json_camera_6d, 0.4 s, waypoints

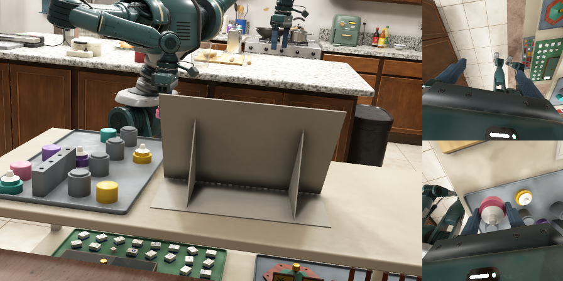R -140 -88 1475, -9 95 29, -14 28 -95, 53. L 272 -378 1935, -8 95 29, -47 22 -86, 110. Base. Camera 494, 8 -95 -29
{"right": {"position": [-0.140, -0.088, 1.475], "rotation": [0.986, 0.122, -0.109, -0.139, 0.275, -0.951], "gripper": 0.053}, "left": {"position": [0.272, -0.378, 1.935], "rotation": [0.880, 0.206, -0.428, -0.468, 0.221, -0.855], "gripper": 0.110}, "base": [0.000, 0.000, 0.000]}

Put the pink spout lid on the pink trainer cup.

{"right": {"position": [-0.078, -0.102, 1.471], "rotation": [0.951, -0.007, 0.309, 0.297, 0.300, -0.906], "gripper": 0.043}, "left": {"position": [0.272, -0.377, 1.935], "rotation": [0.880, 0.206, -0.428, -0.468, 0.221, -0.855], "gripper": 0.110}, "base": [0.000, 0.000, 0.000]}
